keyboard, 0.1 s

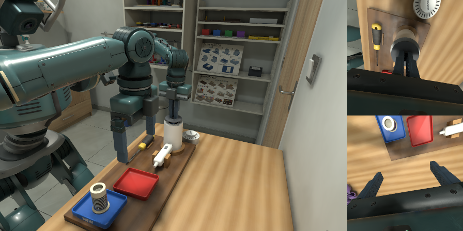R -72 255 395, 0 100 0, 38 0 93, 110. L 12 332 709, -2 100 -1, 93 1 -37, 7. Base. Camera 508, 1 43 90, 100 -3 0

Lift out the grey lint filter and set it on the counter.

R> f1 L> a1 r4 w11 x6
